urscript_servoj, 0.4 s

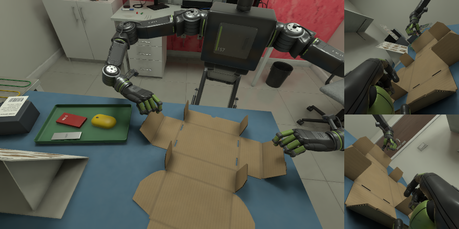R joints 73 64 -82 83 157 -54 -96, 518 -230 875, 25 52 -82, 11 83 55, 28, tips 16 17 106, 16 77 108, 6 43 74, -10 40 66, -22 39 59. L joints 72 64 -81 83 155 -54 -95, 517 231 874, 25 -51 -82, -12 83 -55, 27, tips 16 -18 106, 16 -76 107, 6 -43 74, -10 -40 66, -21 -39 60. Torso joints 311. Base. Camera 932 -33 1367, -66 -19 -73, -32 95 4
servoj([1.2728, 1.1135, -1.4383, 1.4449, 2.7336, -0.9383, -1.6805]) # right
rq_move(182) # right
set_thumb([0.016, 0.017, 0.106]) # right
set_index([0.016, 0.077, 0.108]) # right
set_middle([0.006, 0.043, 0.074]) # right
set_ring([-0.010, 0.040, 0.066]) # right
set_little([-0.022, 0.039, 0.059]) # right
servoj([1.2571, 1.1173, -1.4161, 1.4499, 2.7135, -0.9391, -1.6587]) # left
rq_move(182) # left
set_thumb([0.016, -0.018, 0.106]) # left
set_index([0.016, -0.076, 0.107]) # left
set_middle([0.006, -0.043, 0.074]) # left
set_ring([-0.010, -0.040, 0.066]) # left
set_little([-0.021, -0.039, 0.060]) # left
set_torso([0.311])
set_base([0.000, 0.000, 0.0000])

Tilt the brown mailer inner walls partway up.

servoj([1.2231, 1.1042, -1.4055, 1.4375, 2.7987, -0.9398, -1.7209]) # right
rq_move(178) # right
set_thumb([0.018, 0.016, 0.107]) # right
set_little([-0.022, 0.040, 0.059]) # right
servoj([1.2073, 1.1110, -1.3805, 1.4496, 2.7768, -0.9319, -1.7110]) # left
rq_move(180) # left
set_thumb([0.016, -0.016, 0.107]) # left
set_index([0.016, -0.077, 0.107]) # left
set_ring([-0.010, -0.041, 0.066]) # left
set_little([-0.022, -0.039, 0.060]) # left
set_base([0.000, 0.000, 0.0001])
